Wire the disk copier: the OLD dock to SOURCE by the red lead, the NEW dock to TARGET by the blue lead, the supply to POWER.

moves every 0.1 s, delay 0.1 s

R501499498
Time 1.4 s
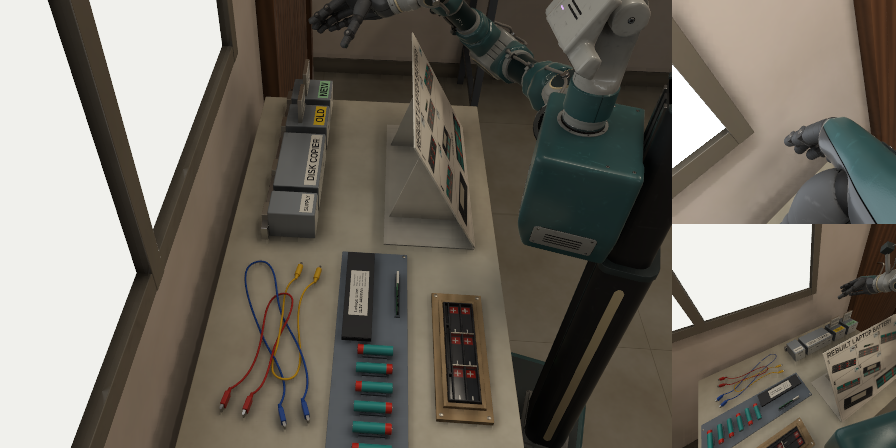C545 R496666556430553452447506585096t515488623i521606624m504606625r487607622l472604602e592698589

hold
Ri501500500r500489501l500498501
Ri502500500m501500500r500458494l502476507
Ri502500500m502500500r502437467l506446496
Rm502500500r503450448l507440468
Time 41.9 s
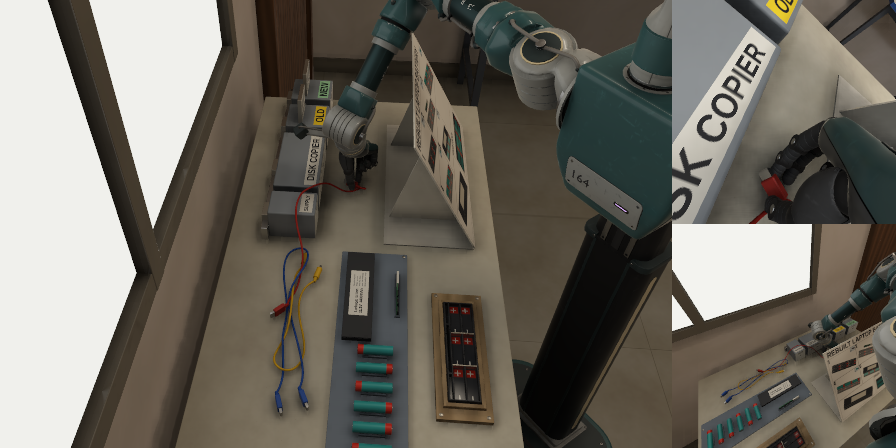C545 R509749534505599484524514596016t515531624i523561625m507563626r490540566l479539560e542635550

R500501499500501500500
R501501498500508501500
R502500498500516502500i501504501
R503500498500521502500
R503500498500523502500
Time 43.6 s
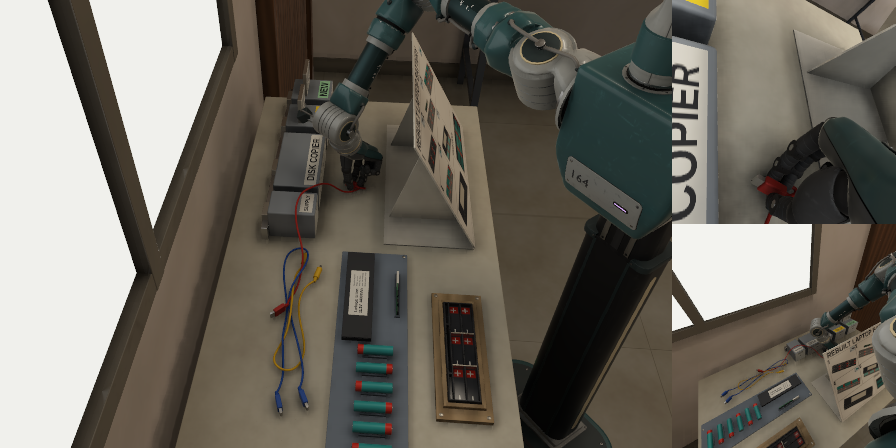C545 R509749533493599485564516575005t515535625i524555626m506555626r490540566l479539559e541636549

R501497500r500500497l501500497
R501494500r500500497
R501490499r500500497l501501498
R501489499r500500497l500500498
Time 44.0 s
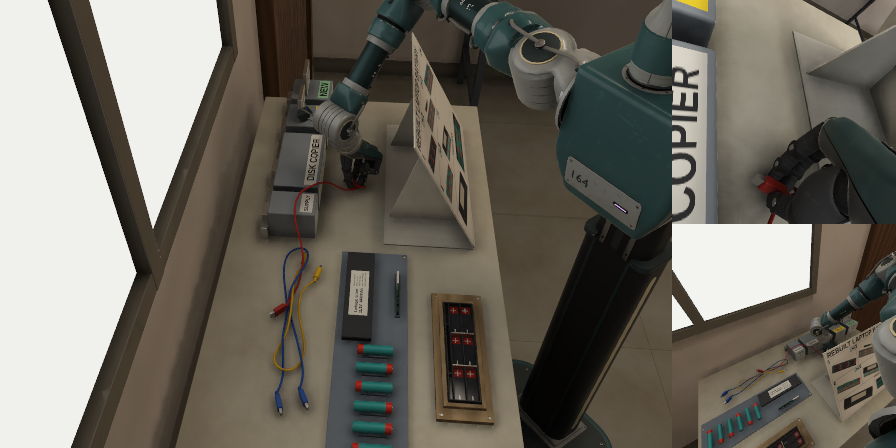C545 R509747533493599485564516575004t515535625i523554625m506555626r490540562l479539556e543635550

R501492499
Rr500501497l500500498
hold
hold
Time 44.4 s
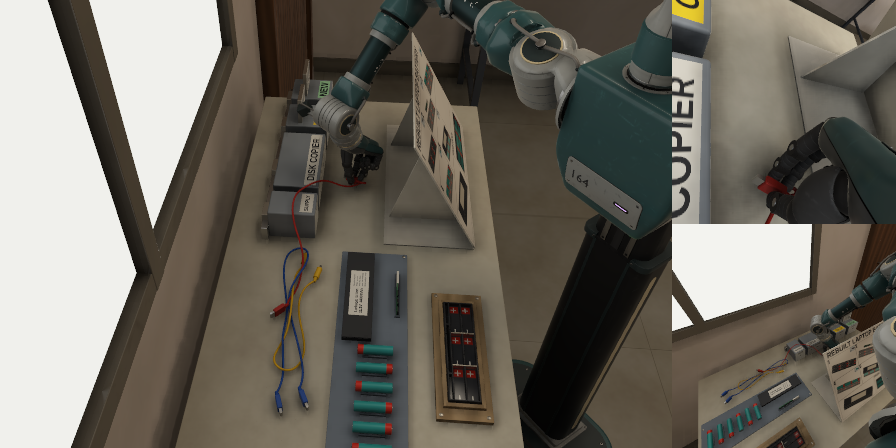C545 R509745533493599485564516575004t515535625i523554625m506555626r490540559l479539554e544634551

Rr499501498l500501499
R501499501500501500500
R502497506500506500500e507501504
R503495512500512500500r500501499l500501499e509500504
R504495518500517500500
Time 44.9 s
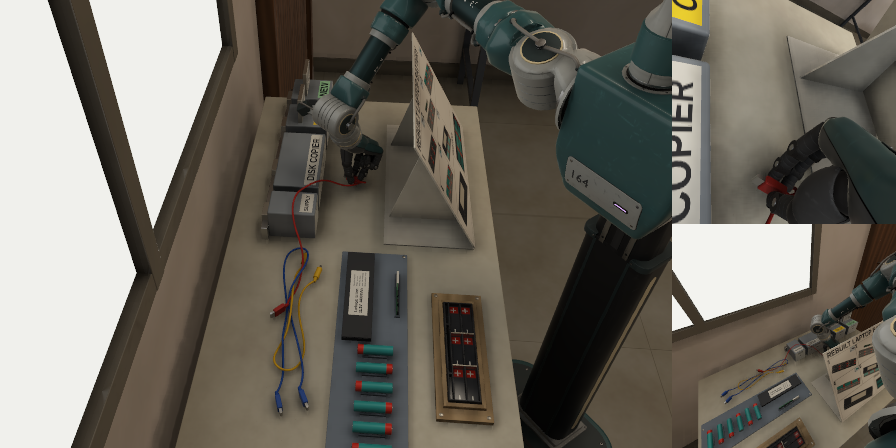C545 R509744535492599485568516572004t515535625i523554625m506555626r490542557l478541552e546634552

R505497521500520500500
R505500520500519500500
R505503518501517500500
R504506516501516500500
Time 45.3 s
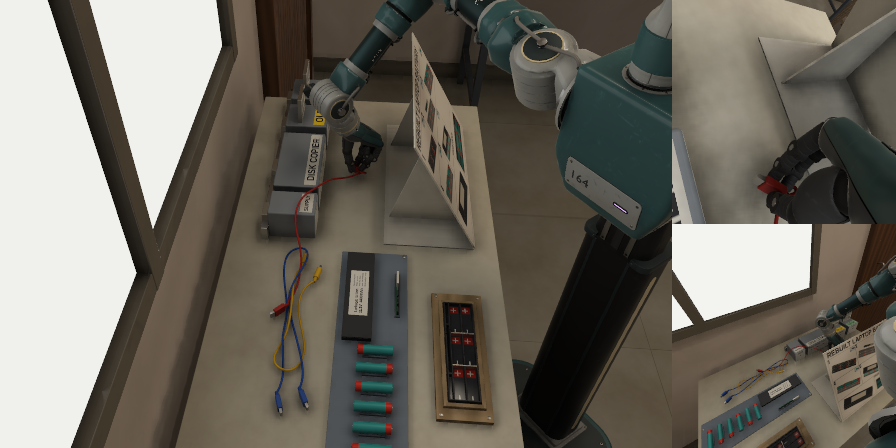C545 R511743542489599487583516554004t515535625i523554625m506555626r490542556l478542551e548633553

R503508515500515500500
R503508513500512500500
R503507510500509500500
R502504505
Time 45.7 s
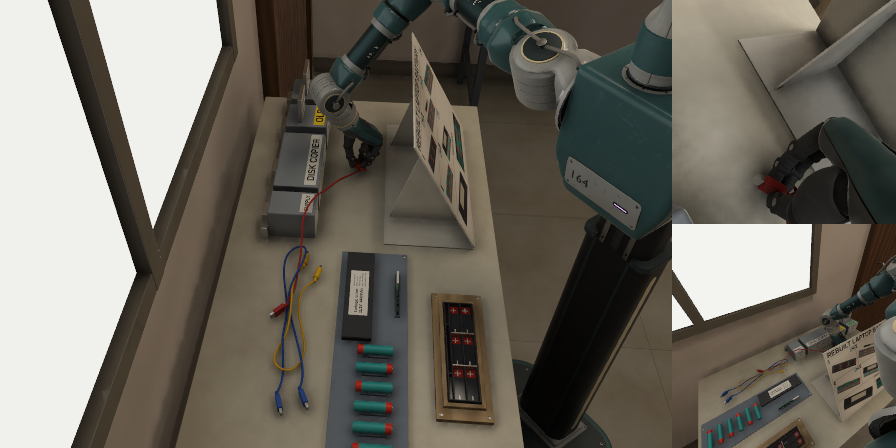C545 R512747550487599490593516534004t515535625i523554625m506555625r490542556l478542551e547634552

hold
hold
hold
R501501499
R501502499t501513496i499494498m500494497r500501500
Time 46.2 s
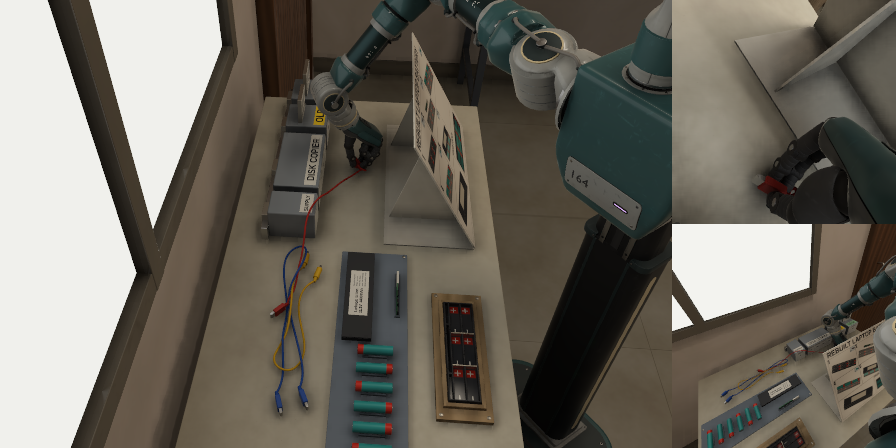C545 R512748550487599490593516532004t515535625i523554625m506555625r490542556l478542551e547634552

R501502499t500504499i500498499m500498499
Rt500499500i500501500m500501500r500499500
Rt500499500i500502500m500501500r500499500
Rt500499500i500502500m500502500
